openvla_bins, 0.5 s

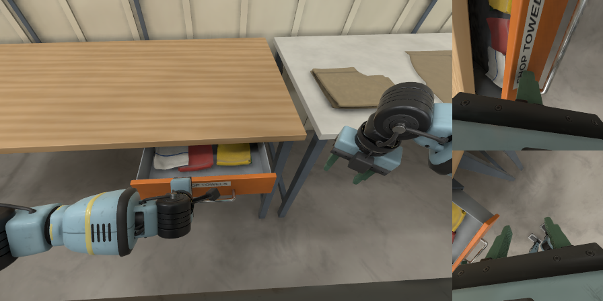R 285 53 503, 1 56 83, 85 43 -29, 60. L -117 122 629, -5 -5 100, 5 100 6, 0. Base. Head -3 50. Camera 1323, 0 -64 -77

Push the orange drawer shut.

128 128 128 128 128 128 139 126 106 146 151 127 130 1 128 128 128 128 128
